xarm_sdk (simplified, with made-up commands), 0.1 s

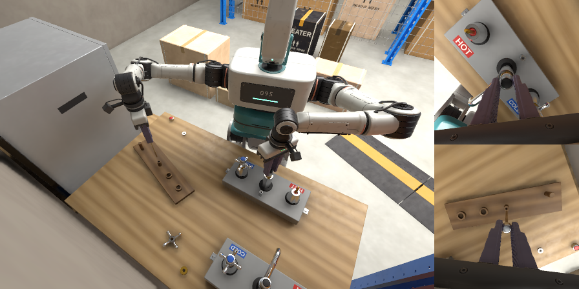R 385 -419 211, 0 0 -100, -81 -59 0, 17. L 379 71 160, 0 0 -100, 70 -72 0, 26. Base. Camera 859 17 870, -60 -19 -78, -27 96 -3
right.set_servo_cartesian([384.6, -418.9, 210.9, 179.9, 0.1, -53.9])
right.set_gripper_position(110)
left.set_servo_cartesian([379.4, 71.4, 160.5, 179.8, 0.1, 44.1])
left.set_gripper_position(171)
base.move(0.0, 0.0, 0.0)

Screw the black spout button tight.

right.set_servo_cartesian([384.7, -418.7, 211.2, 179.9, 0.1, -53.9])
right.set_gripper_position(60)
left.set_servo_cartesian([379.5, 71.4, 160.5, 179.8, 0.1, 16.1])
left.set_gripper_position(105)
